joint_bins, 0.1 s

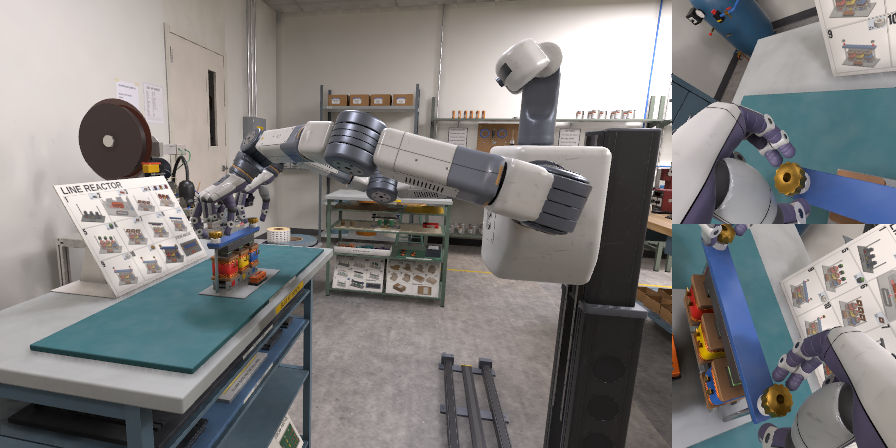R joints 84 17 -54 48 74 -76 -20, 747 -122 1027, 0 -1 -100, 71 70 -1, 39, tips 15 20 125, 24 73 125, 6 74 125, -10 40 66, -21 40 58. L joints 106 3 -111 46 78 -81 84, 750 90 1028, 1 0 -100, -77 -64 0, 38, tips 15 -20 124, 23 -74 125, 6 -74 126, -10 -41 65, -21 -40 59. Torso joints 647. Base. Camera 277 977 1223, 20 -96 -18, -98 -21 2

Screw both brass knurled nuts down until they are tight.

128 127 128 127 128 127 125 104 128 128 128 128 128 128 128 128 128 128 128 128 128 128 128 128 128 128 128 127 127 129 101 128 128 128 128 128 128 128 128 128 128 129 128 128 128 128 128 128 128 128
